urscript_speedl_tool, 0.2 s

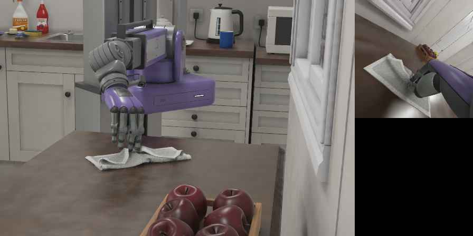R -92 366 1275, 4 98 -22, 47 -21 -86, 0, tips 21 48 121, 21 62 123, 8 51 125, -13 48 120, -28 51 106. Camera 1299, 1 23 97, 100 -3 0

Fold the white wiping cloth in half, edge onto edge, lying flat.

speedl(in_tool([-0.017, -0.020, 0.000, 0.00, 0.00, 0.00]), a=5)
rq_move(255)
set_thumb([0.000, 0.000, 0.000])
set_index([0.000, 0.000, 0.000])
set_middle([0.000, 0.000, 0.000])
set_ring([0.000, 0.000, 0.000])
set_little([0.000, 0.000, 0.000])
